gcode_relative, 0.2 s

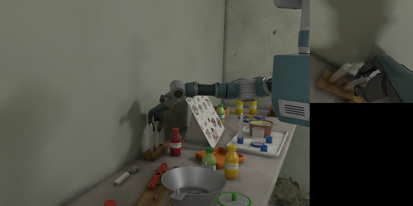R 678 131 127, -1 0 -100, 95 32 -1, 11, tips 15 33 124, 24 59 125, 6 58 125, -10 40 62, -21 40 56. Base. Camera -404 1024 540, 76 -62 -20, -63 -77 -1

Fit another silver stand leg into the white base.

G91 G1 X0.0 Y0.0 Z0.0 A0.0 B0.0 C0.0 S0.0
M100 (ring) 0.1 -0.1 -1.8
M100 (little) 0.0 -0.5 -1.0
